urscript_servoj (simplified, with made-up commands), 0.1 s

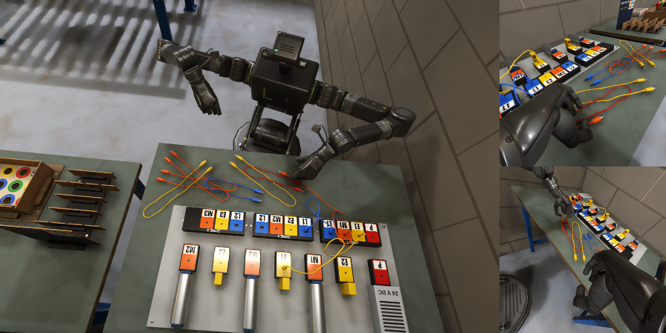R joints 144 68 -85 112 127 -80 14, 421 -204 985, -19 19 -96, 71 71 0, 12, tips 17 28 106, 17 66 108, 6 44 74, -10 40 66, -21 39 59. L joints 148 65 -113 119 102 -48 53, 522 168 886, -8 -47 -88, -98 18 0, 12, tips 18 -28 106, 17 -66 108, 6 -43 74, -10 -40 66, -21 -39 59. Torso joints 85. Base. Camera 1027 82 1742, -47 -9 -88, -32 94 8
right: servoj([2.5204, 1.1932, -1.4811, 1.9634, 2.2133, -1.3900, 0.2358])
right: rq_move(222)
right: set_thumb([0.017, 0.028, 0.106])
right: set_index([0.017, 0.066, 0.108])
right: set_middle([0.006, 0.044, 0.074])
right: set_ring([-0.010, 0.040, 0.066])
right: set_little([-0.021, 0.039, 0.059])
left: servoj([2.5817, 1.1413, -1.9730, 2.0700, 1.7721, -0.8440, 0.9244])
left: rq_move(223)
left: set_thumb([0.018, -0.028, 0.106])
left: set_index([0.017, -0.066, 0.108])
left: set_middle([0.006, -0.043, 0.074])
left: set_ring([-0.010, -0.040, 0.066])
left: set_little([-0.021, -0.039, 0.059])
set_torso([0.085])
set_base([0.000, 0.000, 0.0000])

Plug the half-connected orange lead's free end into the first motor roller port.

right: set_thumb([0.017, 0.027, 0.106])
right: set_index([0.017, 0.066, 0.107])
right: set_middle([0.005, 0.043, 0.075])
right: set_little([-0.021, 0.040, 0.059])
left: servoj([2.5351, 1.1212, -2.0124, 2.1440, 1.5941, -0.7650, 1.1405])
left: set_index([0.018, -0.066, 0.108])
left: set_middle([0.006, -0.043, 0.075])
left: set_ring([-0.010, -0.040, 0.065])
